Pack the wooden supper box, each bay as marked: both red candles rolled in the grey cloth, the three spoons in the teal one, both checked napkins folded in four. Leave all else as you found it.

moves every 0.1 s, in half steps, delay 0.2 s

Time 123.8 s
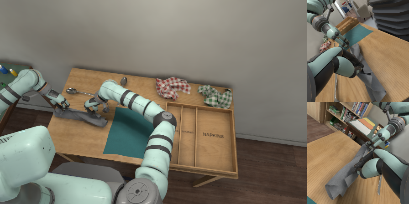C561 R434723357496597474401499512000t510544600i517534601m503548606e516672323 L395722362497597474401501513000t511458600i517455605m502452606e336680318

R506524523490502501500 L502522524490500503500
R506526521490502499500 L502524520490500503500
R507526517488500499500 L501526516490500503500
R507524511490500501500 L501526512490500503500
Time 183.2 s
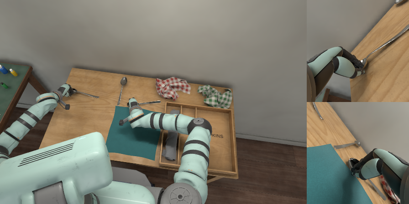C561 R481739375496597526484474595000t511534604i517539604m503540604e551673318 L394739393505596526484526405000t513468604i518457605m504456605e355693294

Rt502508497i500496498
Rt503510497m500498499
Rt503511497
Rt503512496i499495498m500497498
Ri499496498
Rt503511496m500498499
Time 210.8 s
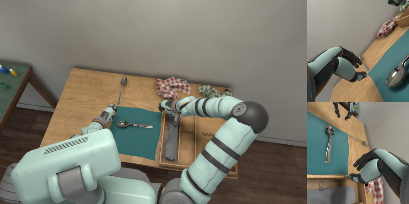C561 R522716356500600500426500567020t513523604i517556606m503555605e569616306 L459722356513591540471542414020t513477604i518444605m503444605e385726296

L497498578491526505500t500496499i500502500m500502500
L496498588491526505500t500503501i500500501m500501501
L498498594491526505500i500501500m500501500
L498498594492526503500t500503501
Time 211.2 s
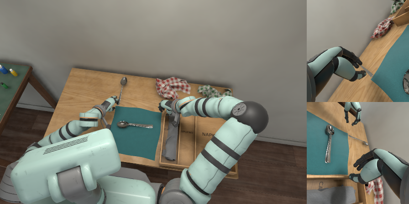C561 R522716357500600500426500567020t513523604i517556606m503555605e569616306 L459722369515593532456536418016t513474604i518444605m503444605e380719307

L498498594492528503500t500501500
L498500588493526505500
L499500580493526505500t500499499i500499500
L500500564491526505500t500499500i500500501m500501500
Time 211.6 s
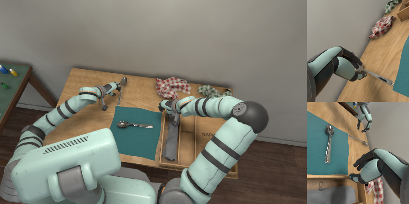C561 R522716357500600500426500567020t513523604i517556606m503555605e569616306 L459723390517596522438528427018t513476605i518446605m503445605e379705322

L500500550493526505500
L501506536496520504500i500501500
L504514524498516504500
L504522518497514506500
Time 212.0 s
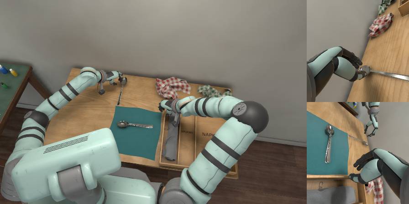C561 R522716357500600500426500567020t513523604i517556606m503555605e569616306 L460724406516598512422520440017t513475604i518445606m503446605e386693334

L505526516497512506500
L503526512497512506500
L503518508498512504500
L502508504498508502500
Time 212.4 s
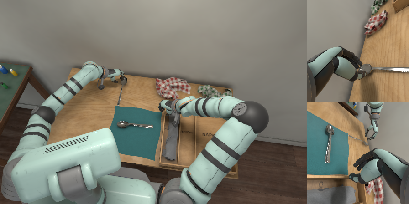C561 R522716357500600500426500567020t513523604i517556606m503555605e569616306 L461730411513599508416516449016t513475604i518446605m503446605e394692337

hold
hold
hold
hold
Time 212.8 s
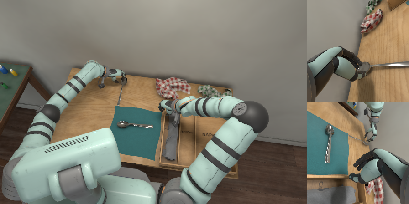C561 R522716357500600500426500567020t513523604i517556606m503555605e569616306 L461732412512599506413514452016t513475604i518446605m503446605e396692338

hold
L500496496
L500494496
hold
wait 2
